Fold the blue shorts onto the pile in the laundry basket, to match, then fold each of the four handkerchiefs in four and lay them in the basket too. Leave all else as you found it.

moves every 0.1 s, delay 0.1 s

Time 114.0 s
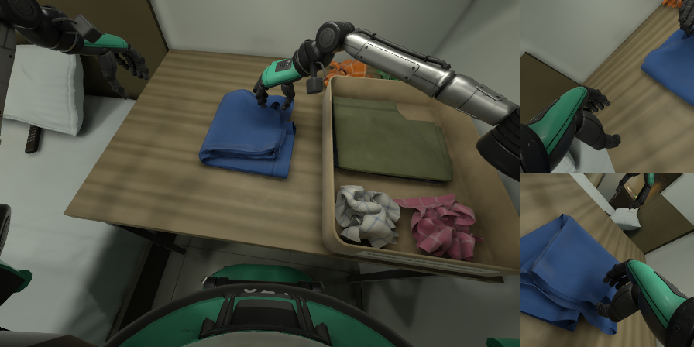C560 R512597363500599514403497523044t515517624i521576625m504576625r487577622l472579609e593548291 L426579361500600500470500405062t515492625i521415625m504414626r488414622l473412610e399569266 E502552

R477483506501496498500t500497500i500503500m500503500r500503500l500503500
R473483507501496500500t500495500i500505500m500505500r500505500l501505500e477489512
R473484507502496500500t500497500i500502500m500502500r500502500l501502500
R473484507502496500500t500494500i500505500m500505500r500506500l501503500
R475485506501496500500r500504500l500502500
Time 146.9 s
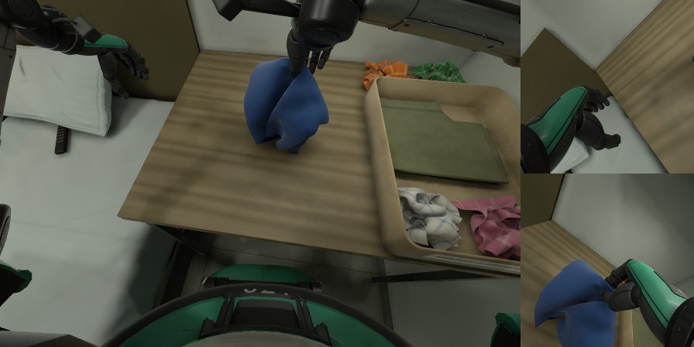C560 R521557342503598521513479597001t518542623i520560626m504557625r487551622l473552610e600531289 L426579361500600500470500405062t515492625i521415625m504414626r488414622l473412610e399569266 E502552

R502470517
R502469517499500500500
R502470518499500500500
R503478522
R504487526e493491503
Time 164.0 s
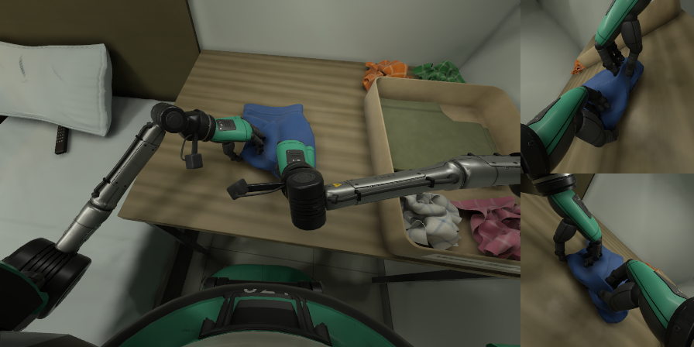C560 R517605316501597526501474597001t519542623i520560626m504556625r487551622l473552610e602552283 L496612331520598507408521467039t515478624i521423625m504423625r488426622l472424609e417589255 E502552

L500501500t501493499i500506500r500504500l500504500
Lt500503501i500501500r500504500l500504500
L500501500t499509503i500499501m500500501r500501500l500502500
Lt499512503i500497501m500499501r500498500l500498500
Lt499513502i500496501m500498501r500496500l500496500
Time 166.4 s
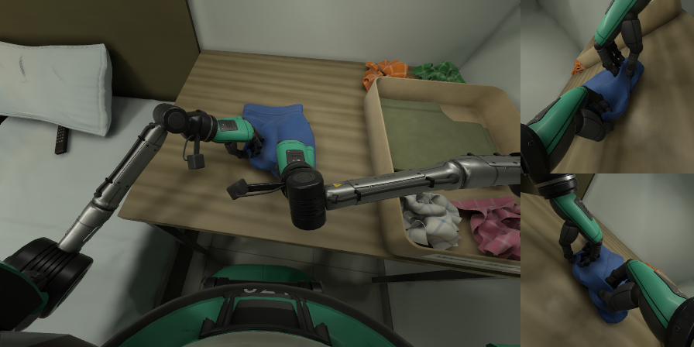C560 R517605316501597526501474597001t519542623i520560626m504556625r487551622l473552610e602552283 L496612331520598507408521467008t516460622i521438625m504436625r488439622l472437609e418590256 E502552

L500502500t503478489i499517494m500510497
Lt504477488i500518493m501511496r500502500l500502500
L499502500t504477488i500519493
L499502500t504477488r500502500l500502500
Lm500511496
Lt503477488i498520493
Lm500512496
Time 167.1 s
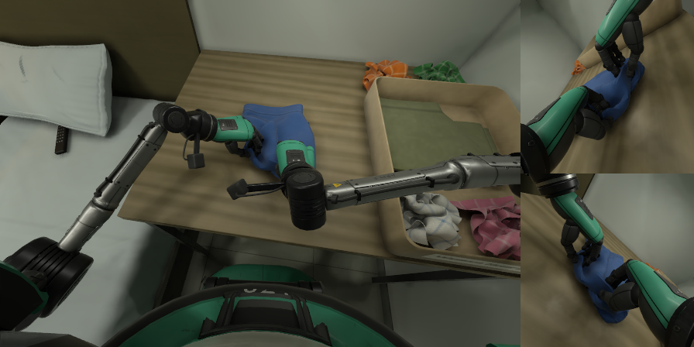C560 R517605316501597526501474597001t519542623i520560626m504557625r487551622l473552610e602552283 L497611331520598507408522467003t516456621i521437625m504437625r488442622l472441609e418590256 E502552

L499502500t503476487r500502500l500501500
L499502500i499521492
Lt504475487m500512495r500502500l500501500
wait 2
Li500522492r500502499l501501500
R500498500500499500500 L498499499500499501500t504475486m501513495
R500493500500498500500 L497493496499496502500
R499489500500497500500 L495488494499494502500t504474486l500501500
R499487500500496500500 L495485494500494502500i498522491
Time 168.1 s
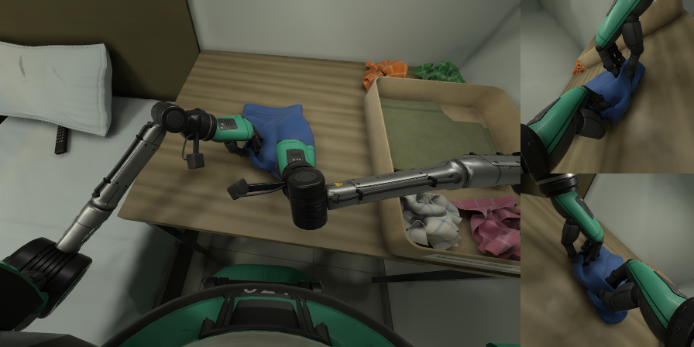C560 R517604315500597526500474597001t519542623i520560626m504557625r487551622l473552610e602552283 L496610330519598507409521465002t516456621i522439626m504439626r488445622l473443609e417589255 E502552

R499488500500496500500 L495484494500494501500r500501500
R499488500500496501500e505490500 L496484494499494501500m500513494r500502500l500501500
R499487500500496501500 L496484494499494501500
R499487500500497500500 L496484494499494501500
R498487500500497499500 L495485494500494501500
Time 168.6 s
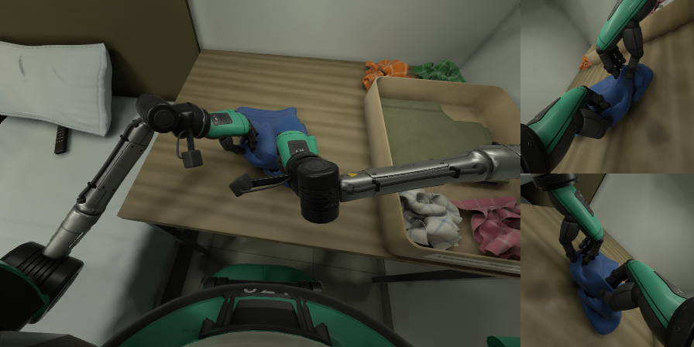C560 R516597315498597526493474596001t519542623i520560626m504557625r487551622l473552610e605547283 L494602327517598508413518455002t516456621i522439626m504439626r488446622l473444609e415589253 E502552

R497488500500497497500 L495486495500495501500t504473485
R496488501500498496500 L494486496499495502500
R496488502500498495500 L494486496499494502500
R496488502500498495500 L495486496499494501500
R496488501500497495500 L495486496499494501500
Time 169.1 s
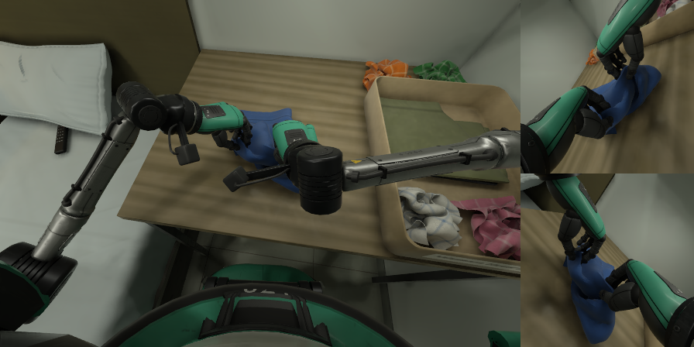C560 R515591316502597526487475596001t519542623i520560626m504556625r487551622l473552610e603544285 L491594325513599509417516446001t516456621i522439626m504439626r487446622l473445609e413588253 E502552

R496488501500497495500 L494486496499494501500e502500500
R496488501500498496500 L495486496500494501500
R496490501500498497500 L497489496500495501500i498522491
R498495500500499498500 L498495498
hold
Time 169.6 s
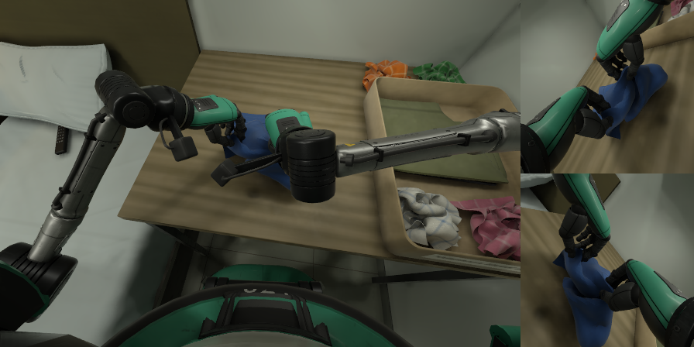C560 R513586317508596526481476595001t519543623i520560626m504556625r487551622l473552610e600541288 L488588323511599509423514437001t516456621i522439626m504439626r488446622l473445609e413588254 E502552

Lm501514494
hold
hold
Lr500501500l500501500
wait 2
R497504500500499501500 L496503499500501500500
R494509499500498503500 L492507498500503500500
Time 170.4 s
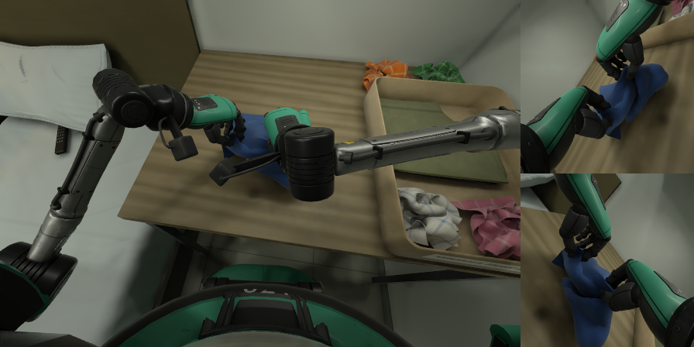C560 R513585317509596526481476595001t519543623i520560626m504556625r487551622l473552610e600541288 L488588323511599509424514437001t516456621i522439626m505439626r487447622l472445609e413588254 E502552

R492512499499498504500e499504500 L490510498500503500500
R491512499499498504500 L490510498500503500500
R490512499499497503500 L490510498500503500500
R490513499499497503500 L490510498500503500500
R489510500500498503500 L488509498500502500500
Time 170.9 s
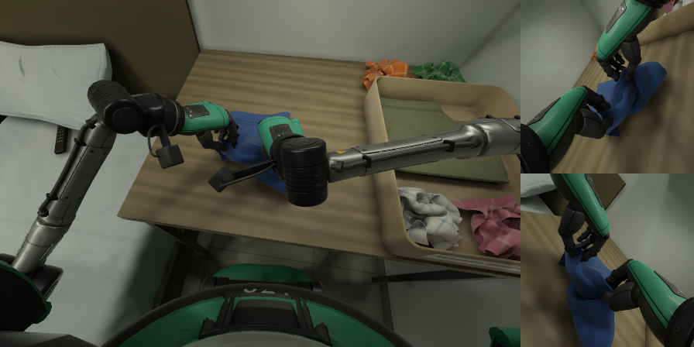C560 R509591316502597525478476595000t519543623i519560626m504556625r487551622l473552610e599543288 L484592322511599509421514441001t516456621i522439626m505439626r487447622l473446609e409587249 E502552

R487507500500499503500 L485507498
R484505499500498502500 L483505499
R483505499 L483505498
R484506499500499501500 L483505498
R485506500500499502500e487503505 L483505498
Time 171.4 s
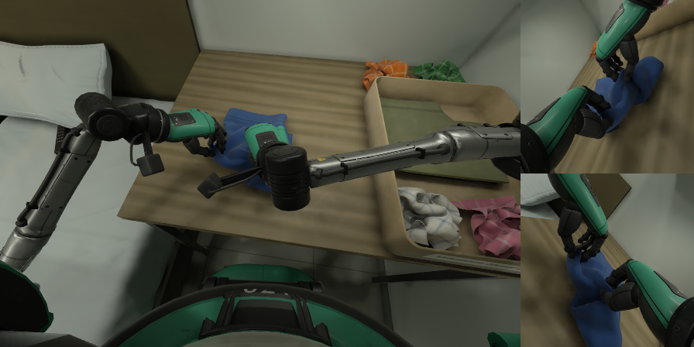C560 R501595316498597524476476594000t519543623i519560626m504556625r487551622l473552610e594547290 L476596321512599509420514442001t516456621i522439626m505439626r488447622l473446609e404585242 E502552

R484505500500498502500 L483505498
R484505500 L483505499499500501500
R484505499499499501500 L484505498
R484505499499499502500 L484505498
R485508500 L485508499
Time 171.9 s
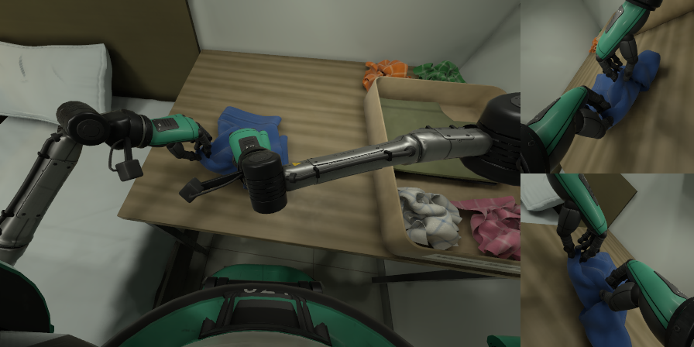C560 R492598316495597524475476594000t519543623i519560626m504556625r487551622l473552610e587550293 L467599320511599508419514442001t516456621i522439626m505439626r488447622l473446609e400582236 E502552

R488512500 L487511499
R489514500 L488513500
R489514500e488505502 L488513500
R492509501 L492509500
hold
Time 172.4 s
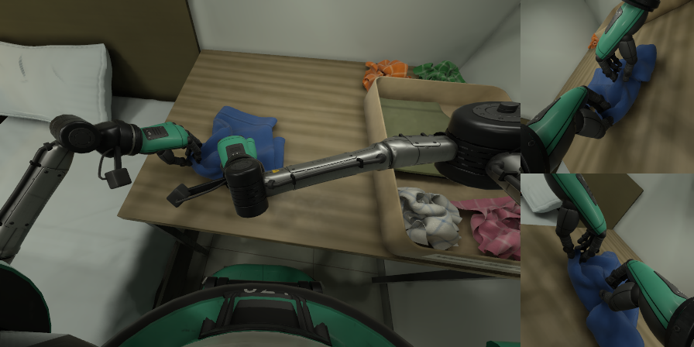C560 R486604316494597523475476594000t519543623i519560626m504556625r487551622l473552610e580554294 L460605320511599508420514442001t516456621i522439626m505439626r488447622l473446609e399581231 E502552

L499500499
hold
hold
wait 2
R500501501
hold
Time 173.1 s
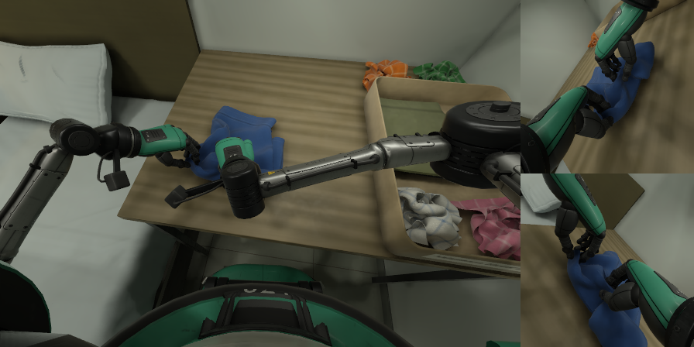C560 R485605316493597523475476594000t519543623i519560626m504556625r487551622l473552610e579554294 L459606320511599508420514442001t516456621i522439626m505439626r488447622l473446609e399581230 E502552

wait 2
Rt501530484i500476490
Rt499519492i501483494m501494497r500502500l499503500
R500499500t496500499i501494497m500501499r500507500l501505499
Rt495492502i499500499m500503500r501508500l500507500
Rt494491502m500503500r500507500l500506500
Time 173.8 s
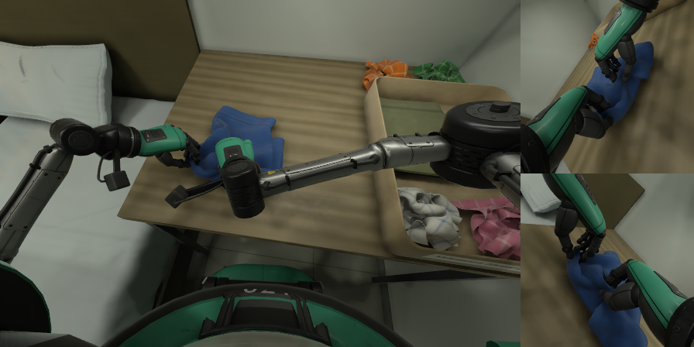C560 R485605316494597523475476594002t520542623i522560627m504558626r487553622l473554609e579554294 L459606320511599508420514442001t516456621i522439626m505439626r488447622l473446609e399581230 E502552

Rt495492501i499500499m500502500r500504500l499506500
Rt496492500i499502499m500503500r500504500l500506500
Ri500503499r500503500l500505500
Rt497495500
hold
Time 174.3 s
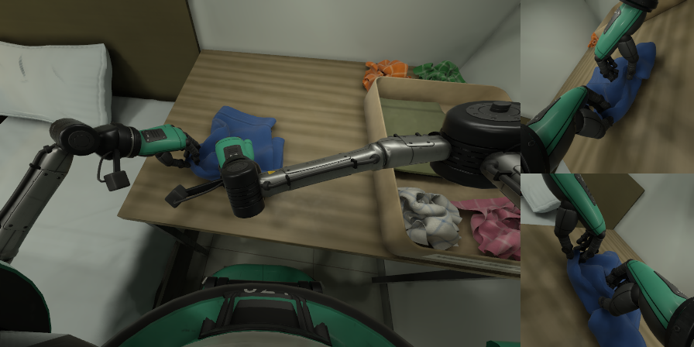C560 R485605316493597523475476594017t514529624i521562625m504562625r487562622l473564609e579554294 L459606320511599508420514442001t516456621i522439626m505439626r488447622l473446609e399581230 E502552

Rt499496500i500503501m500503500r500503500l500503500
R500499500r500503500
Rt500494500i500505501m500505500r500506500l500505500
Ri500503500r500504500
hold
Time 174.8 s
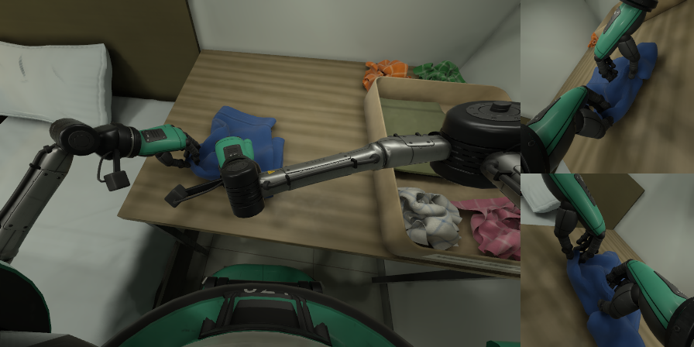C560 R485605316493597523475476594028t514524624i521567626m504566625r487567622l473569609e579554294 L459606320511599508420514442001t516456621i522439626m505439626r488447622l473446609e399581230 E502552

hold
Rt499496500i500503500m500503500r500503500l500503500
R500499501t500496499
hold
Rt500499500
R500497500t500497500i500503500m500504500r500503500l500504500
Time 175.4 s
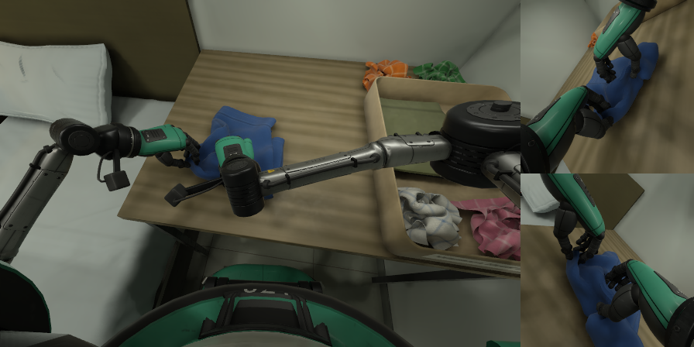C560 R485605317494597523475476594037t515519624i521571626m504571625r487571622l473573609e579554294 L459606320511599508420514442001t516456621i522439626m505439626r488447622l473446609e399581230 E502552

R502489501498500499500
R504481503496500499500t500495500i500505500m500505500r500505500l499505500
R505478503495500499500t500498501i500504500m500504500r500504500l499504500
R505478503495500499500t500498501i500505500m500504500r500505500l500504500
R505478503495499498500t500498501i500505500m500504500r500505500l500504500e505485503
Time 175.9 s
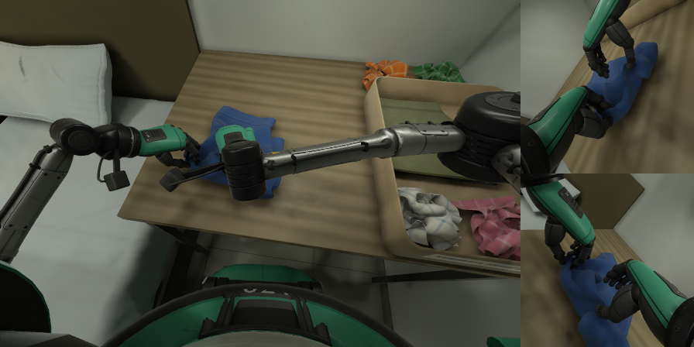C560 R486597317495598518474481595047t515515624i521576626m504577626r487577622l472579609e581551294 L459606320511599508420514442001t516456621i522439626m505439626r488447622l473446609e399581230 E502552

R510481502496499498500t500498500m500504500l500504500
R521489500498497499500i500503500r500503500
R531497499499495500500t500498500i500503500m500503500r500503500l500503500
R536500498500495500500
R536500498500495500500t500498500i500502500m500502500r500502500l500502500e540491479
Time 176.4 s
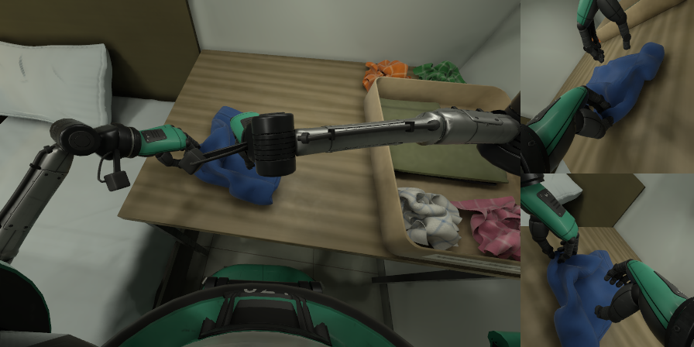C560 R497591318496599513469486594055t515512625i521582626m504582626r487582622l472585609e591546292 L459606320511599508420514442001t516456621i522439626m505439626r488447622l473446609e399581230 E502552

R535500498500494500500e541489475
R529499498500495500500e533491477
R517500498
hold
hold
